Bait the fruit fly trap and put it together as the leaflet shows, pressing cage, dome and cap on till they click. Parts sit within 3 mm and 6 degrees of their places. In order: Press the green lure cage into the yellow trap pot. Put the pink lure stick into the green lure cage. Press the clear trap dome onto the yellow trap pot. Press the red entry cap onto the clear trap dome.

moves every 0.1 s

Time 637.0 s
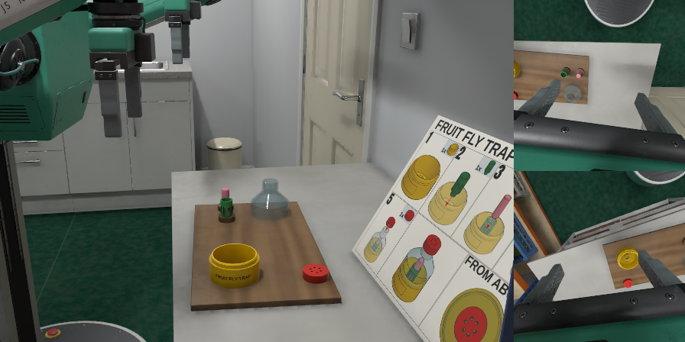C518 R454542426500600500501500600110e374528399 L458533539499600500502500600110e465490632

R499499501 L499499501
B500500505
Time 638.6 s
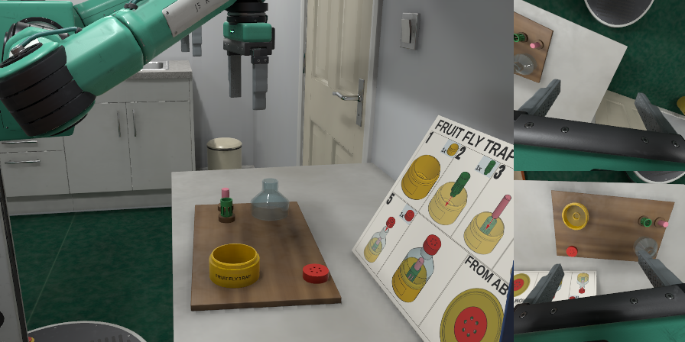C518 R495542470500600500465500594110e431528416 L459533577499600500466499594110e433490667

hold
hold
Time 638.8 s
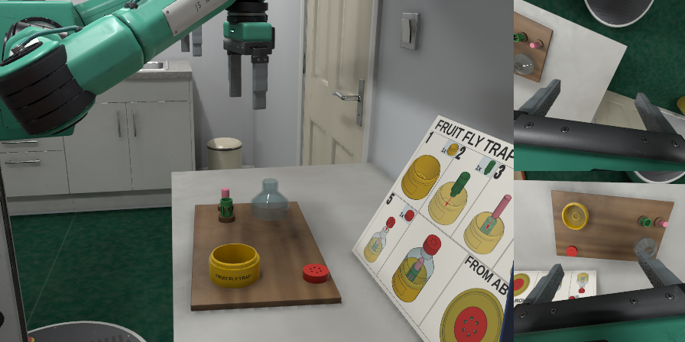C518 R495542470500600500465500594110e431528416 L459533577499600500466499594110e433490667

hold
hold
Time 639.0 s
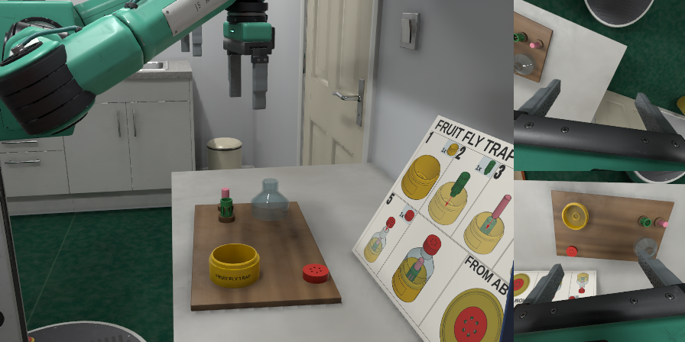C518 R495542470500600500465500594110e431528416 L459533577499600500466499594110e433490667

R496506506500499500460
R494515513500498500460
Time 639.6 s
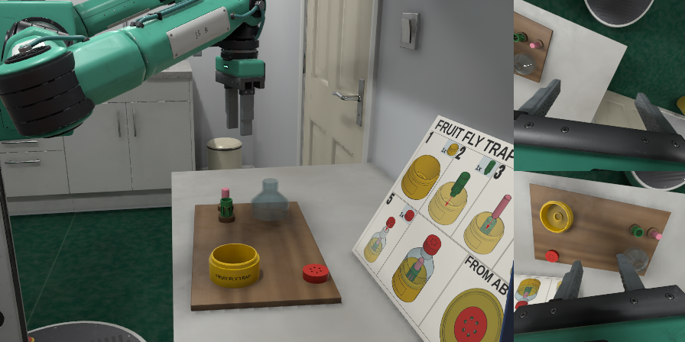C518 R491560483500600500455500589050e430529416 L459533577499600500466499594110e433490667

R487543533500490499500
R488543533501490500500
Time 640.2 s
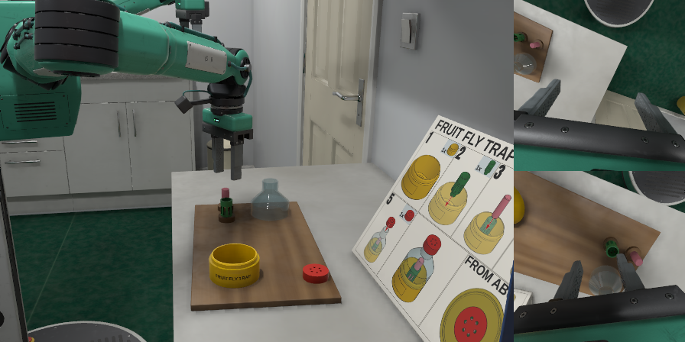C518 R484588503499600499438500578050e441511422 L459533577499600500466499594110e433490667

R492531520e525482519
R494522513501498499500e517491513
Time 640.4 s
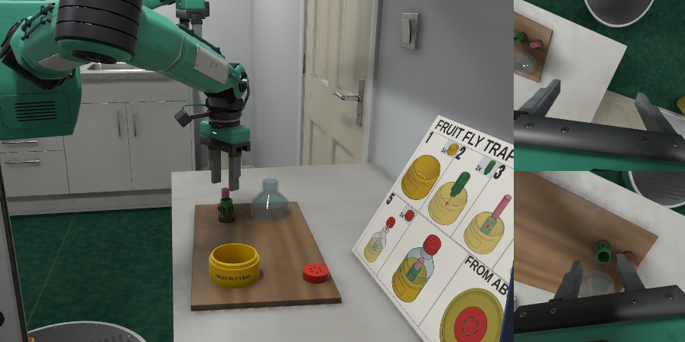C518 R483594506499600500436500577050e446507427 L459533577499600500466499594110e433489667

R497510506e509496508
Re504499504
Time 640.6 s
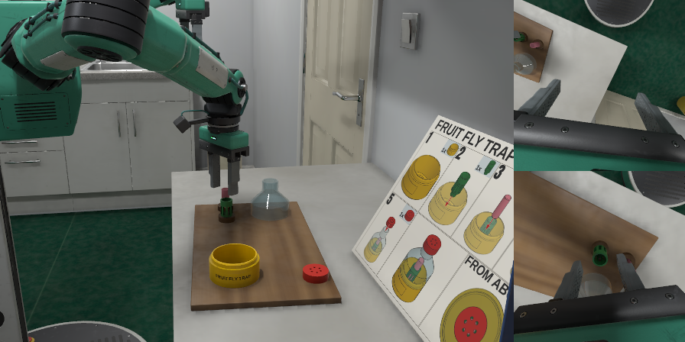C518 R483596507500600500435500576050e448506428 L459533577499600500466499594110e433490667

R499499500500500500500
hold
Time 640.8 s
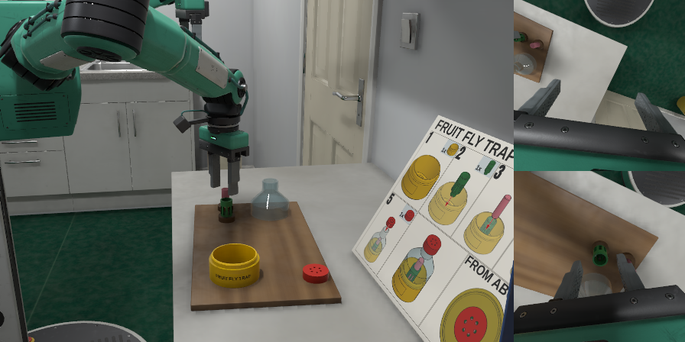C518 R483596507500600500435500576050e448506428 L459533577499600500466499594110e433490667

R499500501
R501505503
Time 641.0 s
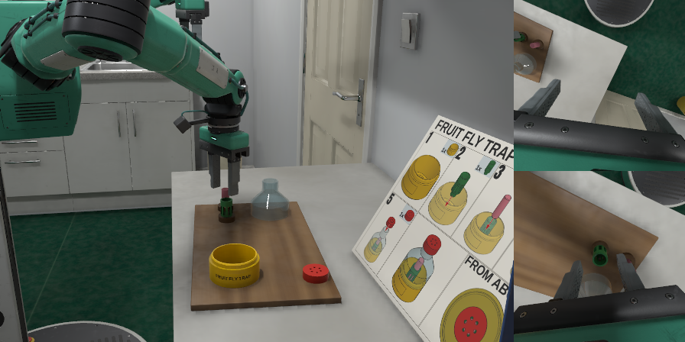C518 R483596507500600500435500576050e449506428 L459533577499600500466499594110e433490667

R503511504
R502517503
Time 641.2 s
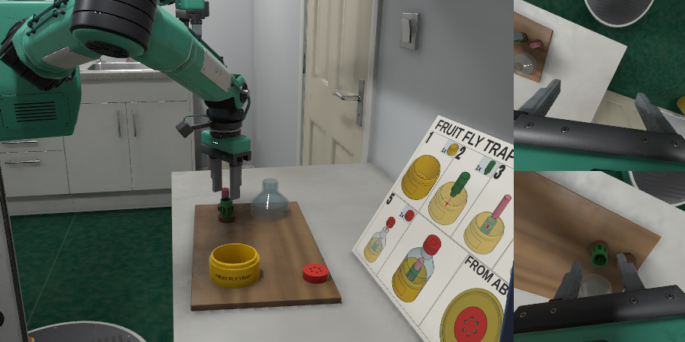C518 R484600508500600500435500576050e451505430 L459533577499600500466499594110e433490667

R500519502
R499516501
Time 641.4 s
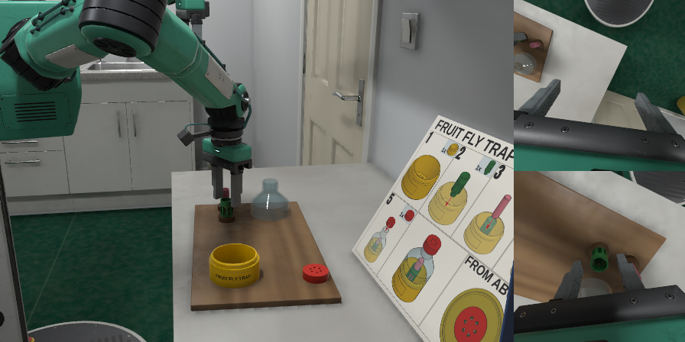C518 R484604508500600500435500576050e453505432 L459533577499600500466499594110e433490667

R499511500
hold
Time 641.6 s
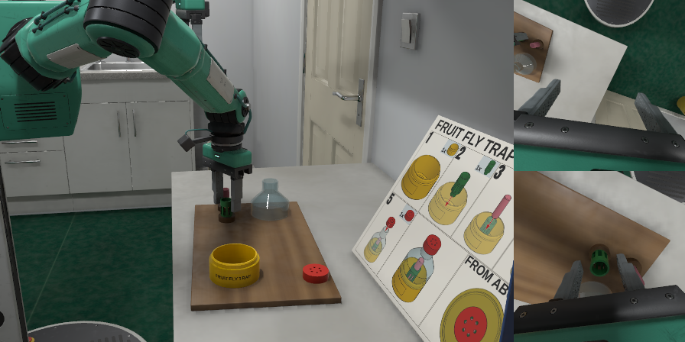C518 R484606508500600500435500576050e455505433 L459533577499600500466499594110e433490667

R498500500
R498499501
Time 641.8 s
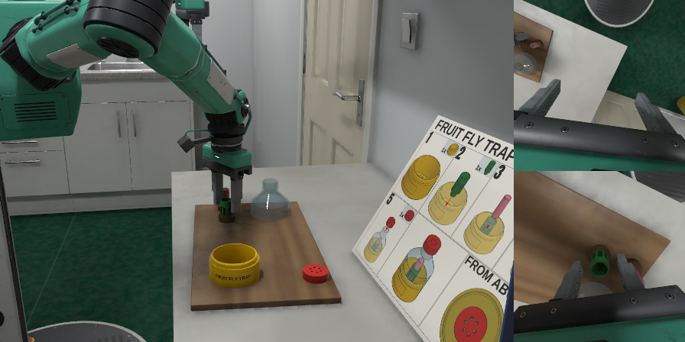C518 R484606508500600500435500576050e455505433 L459533577499600500466499594110e433490667

R498499501500500500464
hold
R499499500
hold
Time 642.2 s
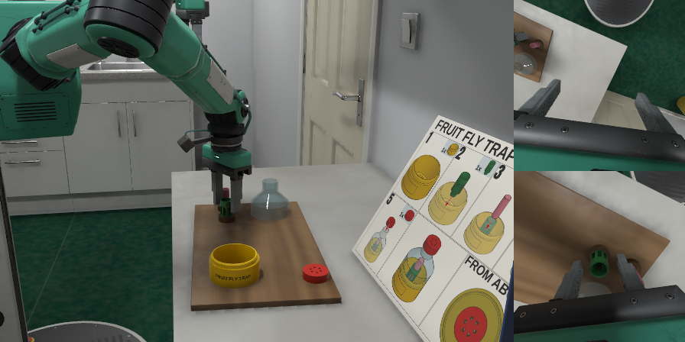C518 R484606508500600500435500576050e455505433 L459533577499600500466499594110e433490667

hold
hold
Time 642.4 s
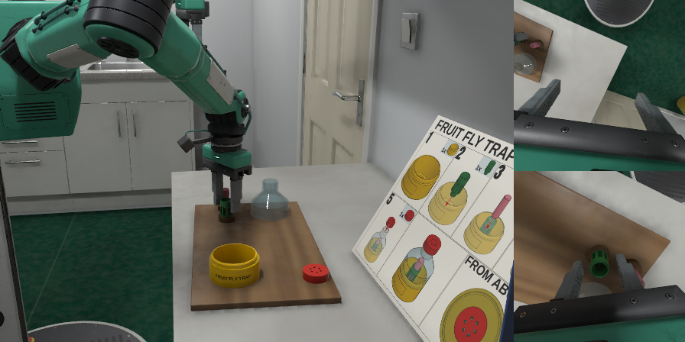C518 R484606508500600500435500576038e455505433 L459533577499600500466499594110e433490667

hold
hold
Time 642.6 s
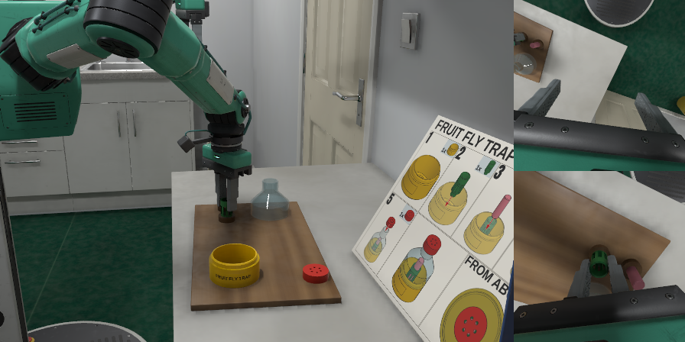C518 R484606508500600500435500576025e455505433 L459533577499600500466499594110e433490667

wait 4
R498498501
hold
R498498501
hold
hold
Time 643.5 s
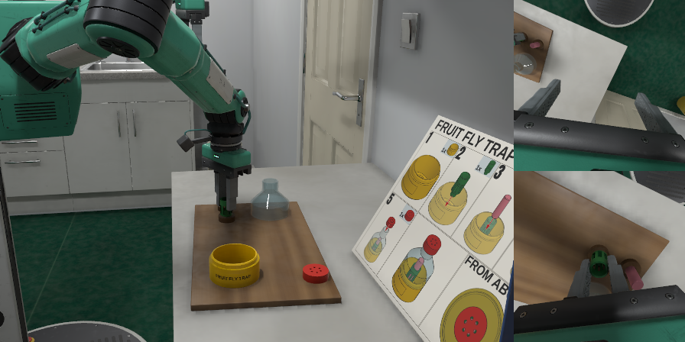C518 R484606508500600500435500576025e455505433 L459533577499600500466499594110e433490667

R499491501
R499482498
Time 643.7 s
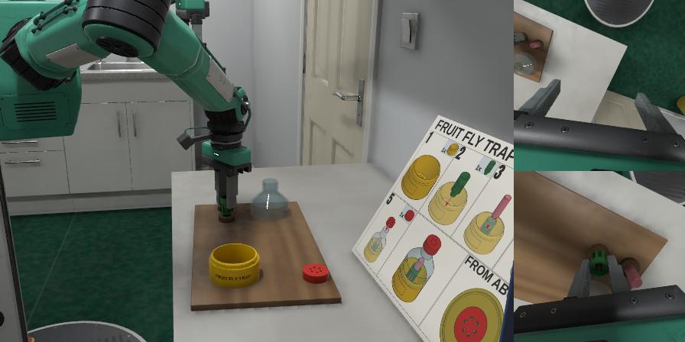C518 R484604508500600500435500576025e454505433 L459533577499600500466499594110e433490667

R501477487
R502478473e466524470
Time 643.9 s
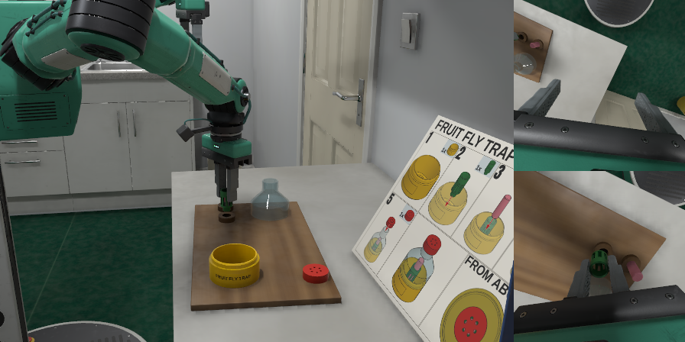C518 R484599505500600500435500576025e450506429 L459533577499600500466500594110e433490667

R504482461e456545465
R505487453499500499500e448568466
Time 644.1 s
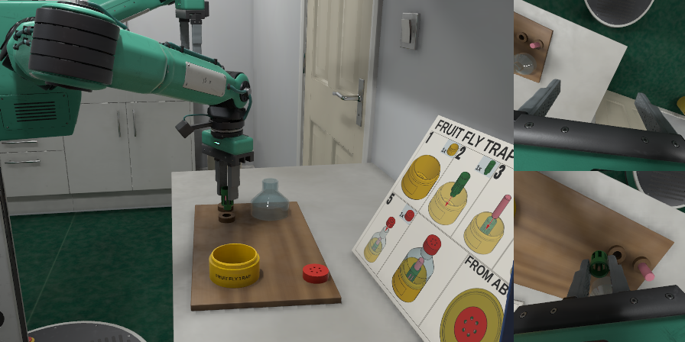C518 R485596496500600501435499576026e440516421 L459533577499600500466499594110e433490667

R505489450e448583476
R504490450e454575488
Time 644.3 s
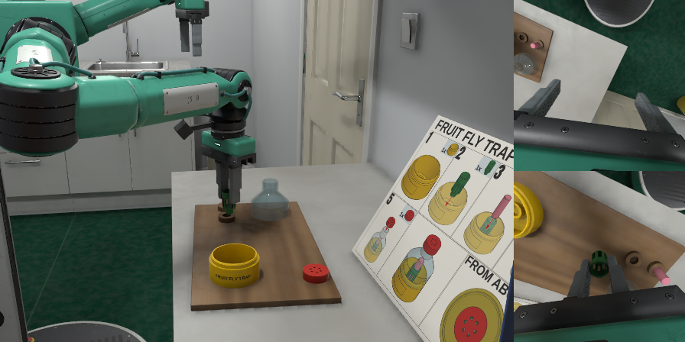C518 R487593486500600502435499576025e427535415 L459533577499600500466499594110e433490667

R504490450498501500500e463556497
R504490449e469541500
